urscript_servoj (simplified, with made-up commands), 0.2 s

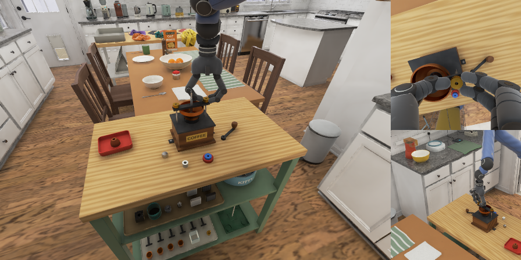R joints 133 18 -129 99 -61 37 -102, 779 -76 174, -1 0 -100, -4 -100 0, 19, tips 0 -22 158, 15 19 160, -15 19 160. Torso joints 497. Base. Head -3 38. Camera 142 -7 526, 79 -3 -62, -4 -100 0
servoj([2.3296, 0.3149, -2.2540, 1.7220, -1.0697, 0.6482, -1.7804])
rq_move(223)
set_thumb([0.000, -0.022, 0.158])
set_index([0.015, 0.019, 0.160])
set_middle([-0.015, 0.019, 0.160])
set_torso([0.497])
set_base([0.000, 0.000, 0.0000])
set_head([-0.0438, 0.6605])

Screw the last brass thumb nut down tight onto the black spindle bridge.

servoj([2.3122, 0.3265, -2.2266, 1.7182, -1.0999, 0.6362, -1.7486])
rq_move(248)
set_thumb([0.000, -0.012, 0.153])
set_index([0.015, 0.012, 0.156])
set_middle([-0.015, 0.012, 0.157])
set_base([0.000, 0.000, -0.0001])
set_head([-0.0412, 0.6607])
